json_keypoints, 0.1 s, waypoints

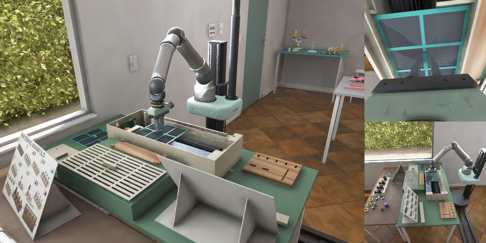R 599 70 122, 0 1 -100, 100 0 0, 24. Base. Camera 1525 881 688, -74 -54 -40, -58 82 -2
{"arm": {"points": [599.1, 68.7, 242.3, 577.6, 69.8, 122.2, 621.2, 69.7, 122.3]}, "base": [0.0, 0.0, 0.000]}

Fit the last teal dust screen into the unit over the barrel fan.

{"arm": {"points": [603.7, 53.7, 266.1, 581.8, 54.0, 146.1, 625.4, 53.4, 146.1]}, "base": [0.0, -0.5, 0.000]}
